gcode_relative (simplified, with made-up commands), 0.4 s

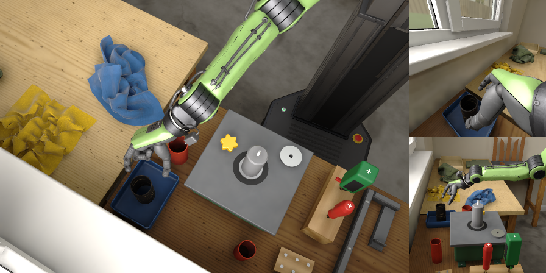R 611 -485 942, 52 14 -84, 27 -96 0, 51, tips 15 2 124, 15 92 125, 6 44 68, -10 42 60. Base. Camera 798 -294 1775, -36 -11 -93, -39 92 4

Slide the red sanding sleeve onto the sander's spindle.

G91 G1 X-79.8 Y20.4 Z0.3 A-0.4 B0.7 C-0.5 S54.1
M100 (middle) 0.0 -1.1 5.2
M100 (ring) 0.0 -1.1 4.1
